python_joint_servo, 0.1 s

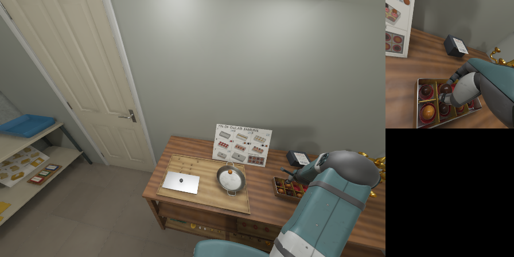R joints 34 50 99 -5 10, 582 -320 108, 6 9 -99, 74 -67 -2, 14, tips 15 26 124, 15 67 125, 7 44 70. Torso joints 747. Base. Camera 24 191 890, 76 16 -63, 21 -98 0
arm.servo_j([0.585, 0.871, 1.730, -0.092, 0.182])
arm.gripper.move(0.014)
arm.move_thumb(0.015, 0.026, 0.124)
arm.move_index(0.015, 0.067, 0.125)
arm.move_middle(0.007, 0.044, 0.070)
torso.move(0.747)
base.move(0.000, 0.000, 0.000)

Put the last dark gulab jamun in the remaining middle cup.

arm.servo_j([0.652, 0.958, 1.570, -0.039, 0.177])
arm.gripper.move(0.000)
arm.move_thumb(0.015, 0.030, 0.124)
arm.move_index(0.015, 0.064, 0.125)
arm.move_middle(0.007, 0.044, 0.071)
